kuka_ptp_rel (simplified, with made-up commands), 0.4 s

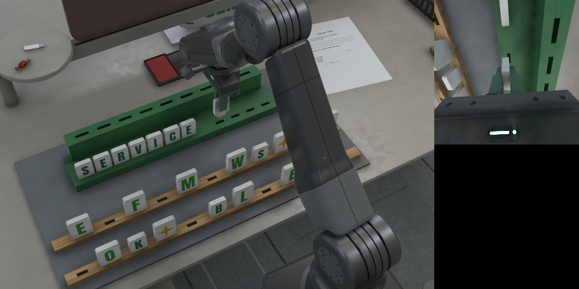R joints -5 51 76 0 54 -85, 625 -12 112, -1 0 -100, 100 1 -1, 11. Torso joints 438. Base. Camera -278 451 1223, 56 -28 -78, -45 -89 0

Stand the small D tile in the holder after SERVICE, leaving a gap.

PTP_REL {A1 0.01, A2 2.07, A3 -0.21, A4 0.00, A5 -1.87, A6 -0.01}
GRIP(0.0)
